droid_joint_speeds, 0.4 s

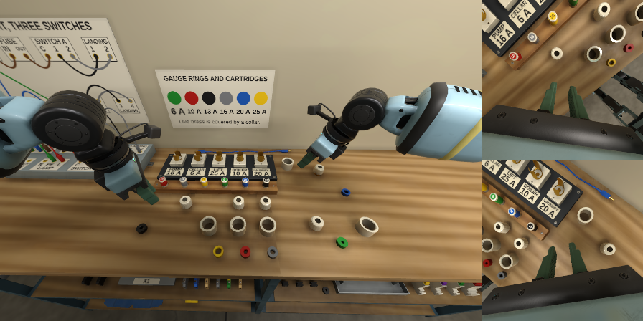R joints 128 47 -101 100 97 -64 2, 570 -196 130, 25 29 -92, 76 -65 0, 25. L joints 145 55 -113 123 104 -73 9, 432 217 147, 9 -14 -99, -82 -57 1, 23. Torso joints 417. Base. Head 0 42. Camera 192 0 471, 74 0 -67, 0 -100 0

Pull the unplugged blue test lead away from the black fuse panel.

[-0.29, -0.34, 0.20, -0.80, 0.05, 0.30, -0.37, 0.77, 0.00, 0.00, 0.00, 0.00, 0.00, 0.00, 0.00, 0.79, -0.001, 0.000, 0.000, 0.000, 0.00, 0.00]
